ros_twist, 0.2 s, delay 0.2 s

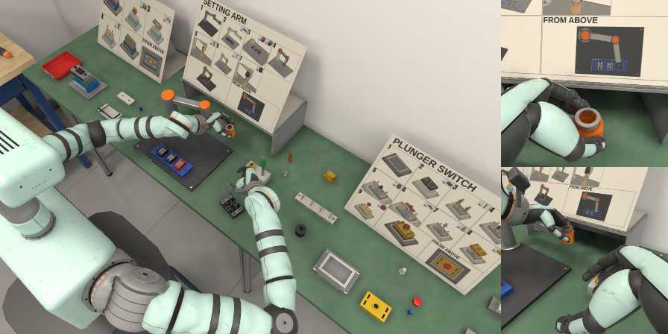R 461 -134 145, -17 67 -72, 97 25 0, 35, tips 13 7 105, 12 72 106, 5 36 62. L 609 14 117, 33 -61 -72, -88 -47 -1, 25, tips 13 -21 104, 20 -56 105, 5 -60 105. Base. Camera 66 -523 1089, 41 34 -85, 63 -77 0

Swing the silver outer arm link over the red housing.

right_twist: {linear: {x: -0.001, y: 0.002, z: 0.001}, angular: {x: 0.00, y: 0.00, z: 0.00}}
right_gripper: {position: 0.035}
right_thumb: {thumb_x: 0.000, thumb_y: 0.000, thumb_z: 0.000}
right_index: {index_x: 0.000, index_y: 0.000, index_z: 0.000}
right_middle: {middle_x: 0.000, middle_y: 0.000, middle_z: 0.000}
left_twist: {linear: {x: -0.154, y: 0.029, z: 0.000}, angular: {x: -0.02, y: 0.02, z: -0.94}}
left_gripper: {position: 0.010}
left_thumb: {thumb_x: 0.000, thumb_y: 0.000, thumb_z: 0.000}
left_index: {index_x: 0.000, index_y: 0.000, index_z: 0.000}
left_middle: {middle_x: 0.000, middle_y: 0.000, middle_z: 0.000}
cmd_vel: {linear: {x: 0.000, y: 0.000}, angular: {z: 0.00}}
